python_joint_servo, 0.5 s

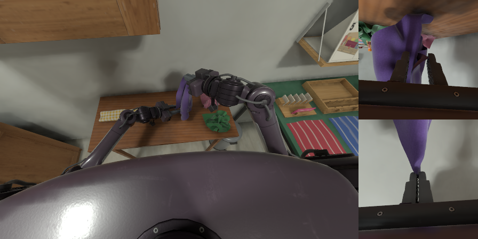R joints 6 29 -9 138 -53 -49 66, 492 -80 1092, 78 45 -43, -50 87 0, 2. L joints 11 24 -33 91 -41 -7 20, 496 -32 847, 37 -82 -44, 91 41 0, 28. Torso joints 765. Base. Head -6 63. Camera 117 -7 1455, 45 -5 -89, -10 -99 0
right.servo_j([0.099, 0.507, -0.149, 2.403, -0.920, -0.859, 1.144])
right.gripper.move(0.002)
left.servo_j([0.194, 0.426, -0.575, 1.583, -0.710, -0.125, 0.341])
left.gripper.move(0.028)
torso.move(0.765)
base.move(0.000, 0.000, 0.000)
head.move(-0.101, 1.099)

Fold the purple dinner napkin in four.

right.servo_j([0.099, 0.508, -0.148, 2.403, -0.921, -0.858, 1.144])
right.gripper.move(0.003)
left.servo_j([0.195, 0.426, -0.575, 1.585, -0.712, -0.127, 0.344])
left.gripper.move(0.016)
